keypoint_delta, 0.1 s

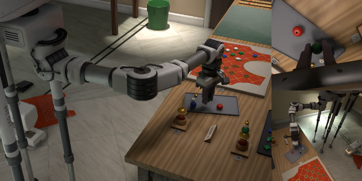R 282 854 1191, 1 100 0, -75 1 -67, 24. Camera 907, 0 56 83, 100 0 0

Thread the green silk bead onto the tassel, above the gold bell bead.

R479459481494501496503501504
